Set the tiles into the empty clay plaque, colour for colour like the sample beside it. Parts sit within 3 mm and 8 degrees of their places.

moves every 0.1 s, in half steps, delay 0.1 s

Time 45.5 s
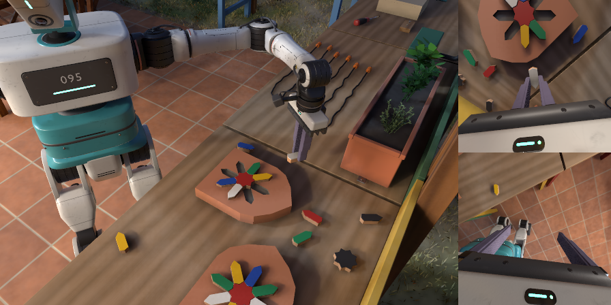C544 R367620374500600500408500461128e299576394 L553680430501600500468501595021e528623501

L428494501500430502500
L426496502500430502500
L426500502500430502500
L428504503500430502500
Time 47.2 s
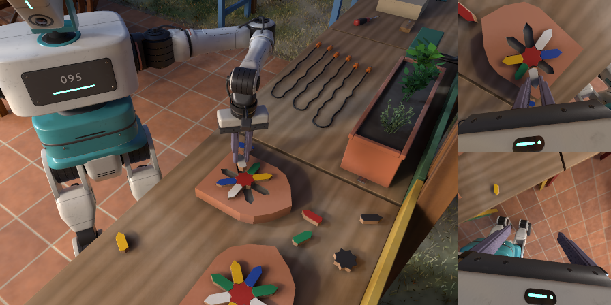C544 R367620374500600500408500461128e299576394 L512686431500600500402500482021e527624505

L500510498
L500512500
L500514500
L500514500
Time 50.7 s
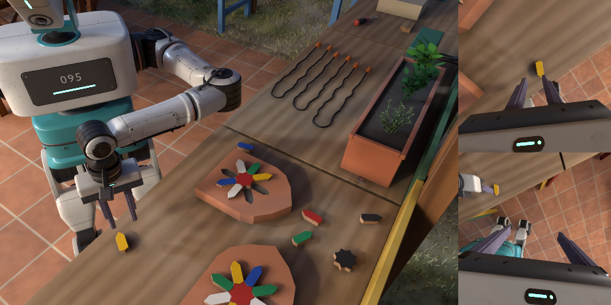C544 R367620374500600500408500461128e299576394 L439683376500600501410501457040e499618421

L491524489
L496512496
L500504500
hold
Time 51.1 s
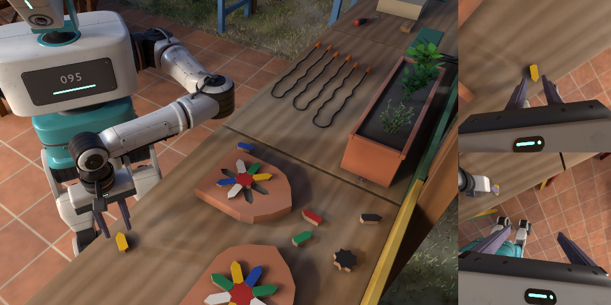C544 R367620374500600500408500461128e299576394 L435689373500600500411500455040e495620418

hold
L502514496
L502530494
L502536496
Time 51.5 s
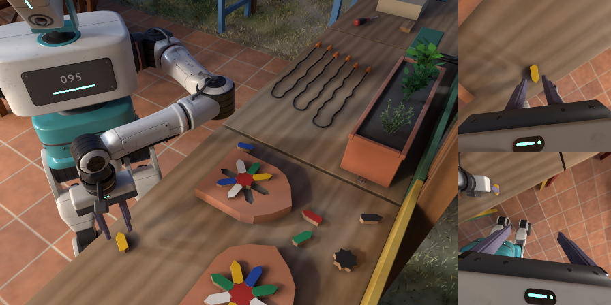C544 R367620374500600500408500461128e299576394 L435691373500600500411500455040e495621418

L502534500
L500526500
L500518500500500500474
L500512500
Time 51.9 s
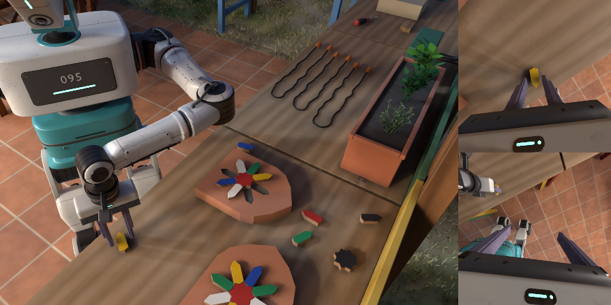C544 R367620374500600500408500461128e299576394 L435697372500600500411500455040e495625418

L500506500
hold
hold
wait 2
L500488500500500500490
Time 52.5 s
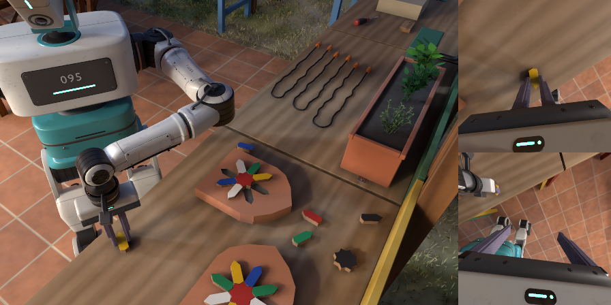C544 R367620374500600500408500461128e299576394 L435699372500600500411500455021e495626418

L500474500
L502450500500496500500
L508430507500494500500
L536426529500490500500
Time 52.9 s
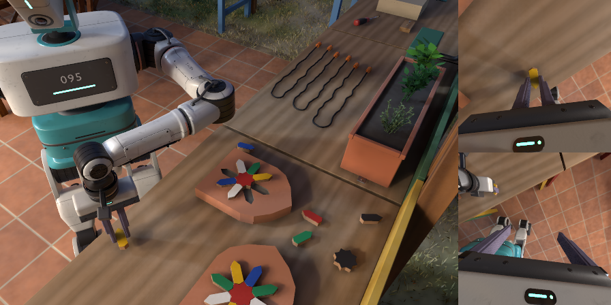C544 R367620374500600500408500461128e299576394 L436693372500600500411500454021e495623418

L566438553500486500500
L585456567502484502500
L593470573502482500500
L595482575502482500500
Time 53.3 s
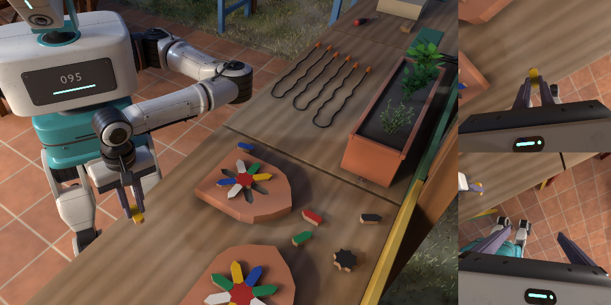C544 R367620374500600500408500461128e299576394 L448679382500600499416499446021e508616429

L594490577502482500500
L596496578502482498500
L597500576502484498500
L595504575502484500500e539508619
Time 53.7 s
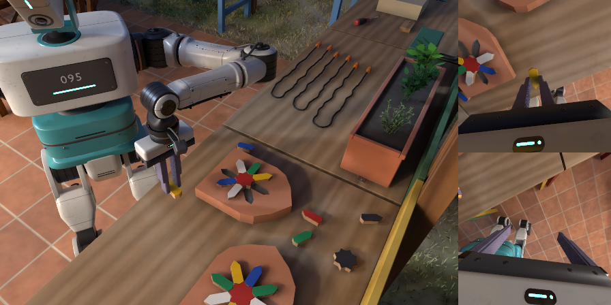C544 R367620374500600500408500461128e298576394 L469676399500600499425499434021e523617452

L594510577502482500500e529510625
L593516575502482498500
L587522569502484498500
L570528555502484500500
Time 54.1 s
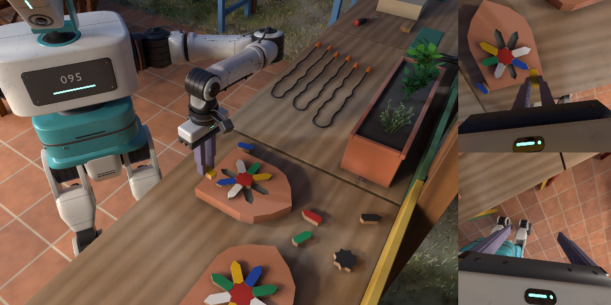C544 R367620374500600500408500461128e299576394 L487677414500600499433499426021e530620479

L551530540502486500500
L528528522500490498500
L513522511500494498500
L504512502
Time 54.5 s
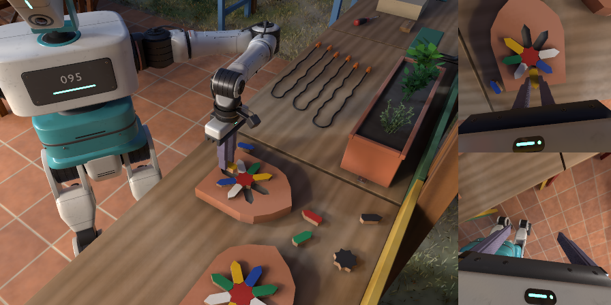C544 R367620374500600500408500461128e299576394 L502684425499600500442500419021e529623495

hold
L500500500
hold
hold
L500500496
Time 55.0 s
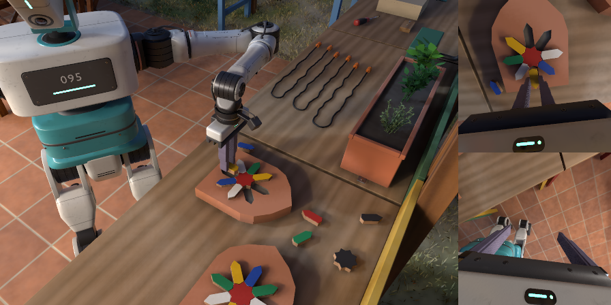C544 R367620374500600500408500461128e299576394 L502686425500600500443500418021e529624495

L502502494
L502506496
L500510500
L498512500
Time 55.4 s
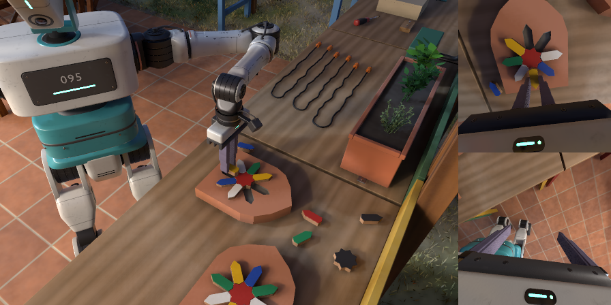C544 R367620374500600500408500461128e299576394 L503686425500600500443500418021e529624495

L500514500
L500514498
L500514500
L500510500
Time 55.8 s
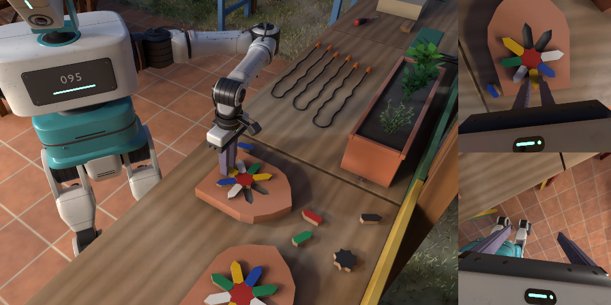C544 R367620374500600500408500461128e299576394 L502690424500600500443500418021e529624495

L500506500500500500510
L500504500500500500507
hold
hold
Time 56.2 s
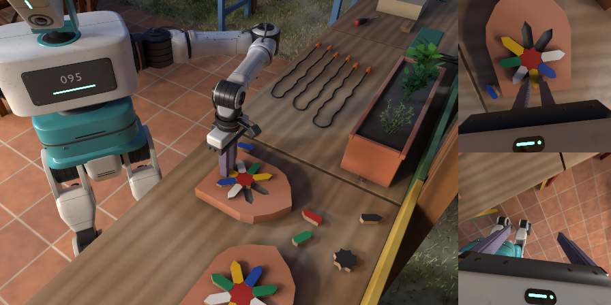C544 R367620374500600500408500461128e299576394 L502691425500600500443500418023e529625495

hold
hold
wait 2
L500488500
L502474504500500500512
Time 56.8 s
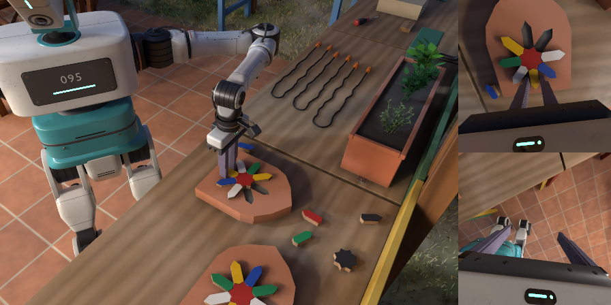C544 R367620374500600500408500461128e299576394 L502691425500600500443500418028e529625495

L512464523500496500500
L523460546500492500500
L535470571500488500500
L543484588500486500500
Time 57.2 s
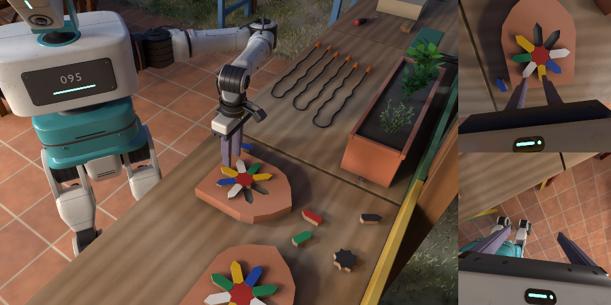C544 R367620374500600500408500461128e299576394 L505684430500600500445500416040e528624501

L545498594500484500500
L543508592502482500500e449518596
Re502504502 L538520577502482500500e452518575
L530526556502484500500
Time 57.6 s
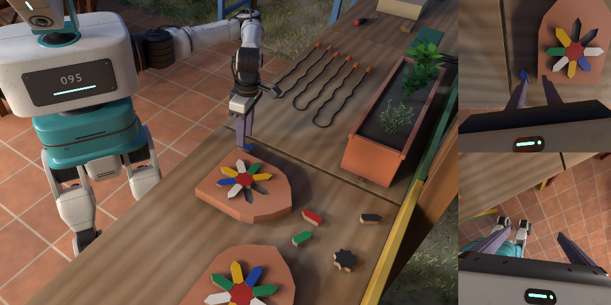C544 R367620374500600500408500461128e299576394 L516683452500600499458499409040e518626524

L518526533502490498500
L507522517502494498500
L502512504
hold
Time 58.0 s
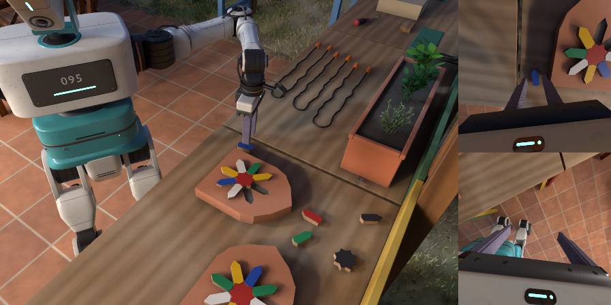C544 R367620374500600500408500461128e299576394 L519688458500600500464500407040e512627533

hold
hold
L502514498
L504530496
L504536496
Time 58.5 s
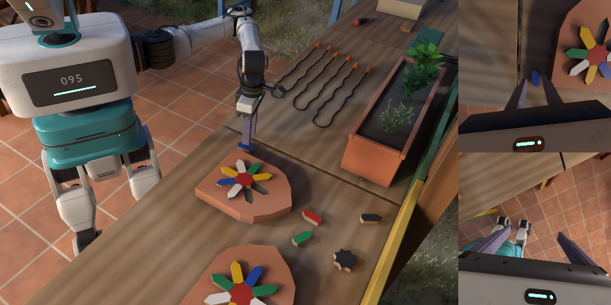C544 R367620374500600500408500461128e299576394 L519690458500600500464500407040e512627533

L500534498
L500526500
L500518500498500500474
L500510500
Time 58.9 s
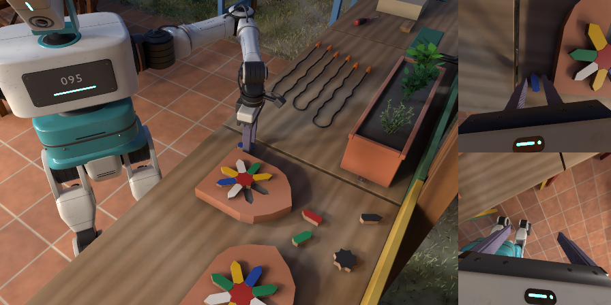C544 R367620374500600500408500461128e299576394 L519697458500600500464500407040e512626532

L500506500500500500500
hold
hold
hold
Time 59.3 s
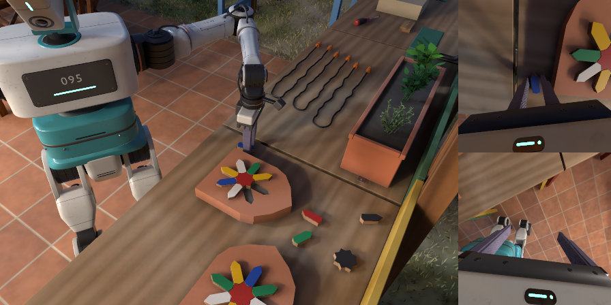C544 R367620374500600500408500461128e299576394 L520699458500600500464500407022e512626532

hold
hold
L500488500500500500490
L500472500e498508500
L500450498500502500500e502508496
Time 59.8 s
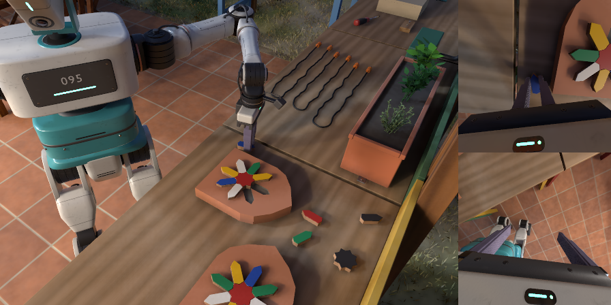C544 R367620374500600500408500461128e299576394 L520698458500600500464500407021e512626532

L501432490500504500500e509508489
L505434462500506500500
L509446432502510500500
L513464415502512500500
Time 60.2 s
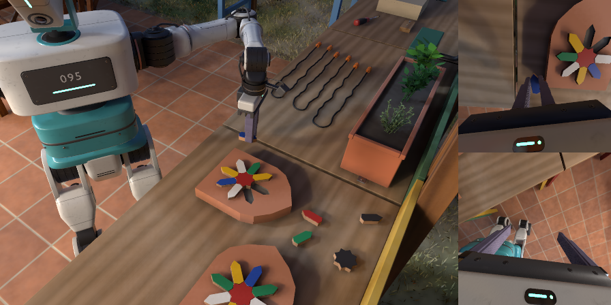C544 R367620374500600500408500461128e298575394 L520685454500600499462499408021e515627529

L513478405500512500500
L513490403498510500500
L513496403498510500500
L515504403498512500500
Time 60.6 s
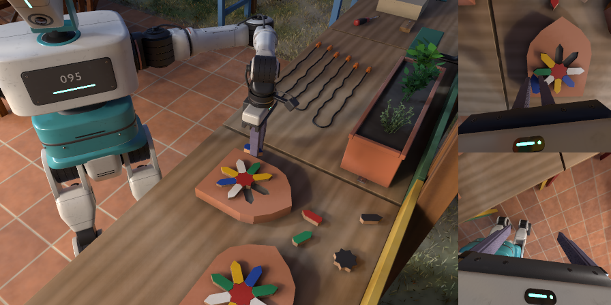C544 R367620374500600500408500461128e298575394 L523679431500600501453500412021e526624507

L515512407498512498500
L512520421498510498500
L509526436498510500500
L507526462
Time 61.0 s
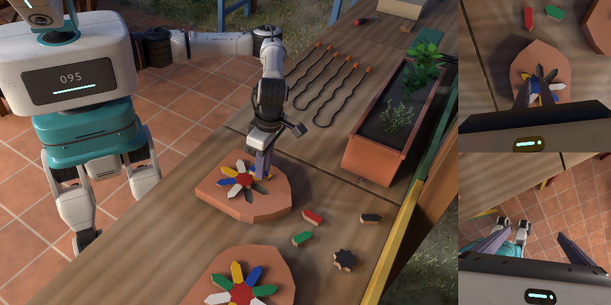C544 R367620374500600500408500461128e298575394 L526681414500600501446500416021e530623488

L503522484498504498500
L500512496
hold
hold
